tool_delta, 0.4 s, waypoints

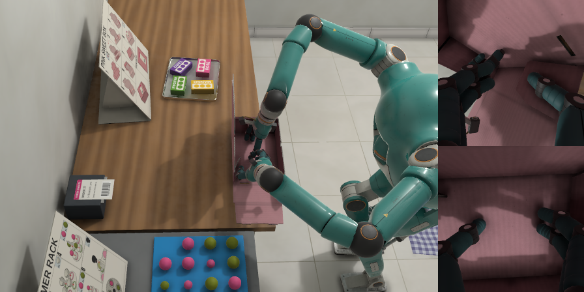R 151 1273 1153, -25 97 3, -1 -4 100, 67, tips 0 -42 146, 12 42 147, -12 42 147. L 138 1242 1054, -20 60 78, -77 40 -50, 43, tips 0 31 145, 12 -30 146, -12 -29 146. Base. Camera 2094, 2 74 67, 100 -3 0

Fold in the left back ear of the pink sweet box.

R497500512499499500505t500493500i500500500m500498501 L521503473507507495506t500505501i500496500m500494500 B500500500
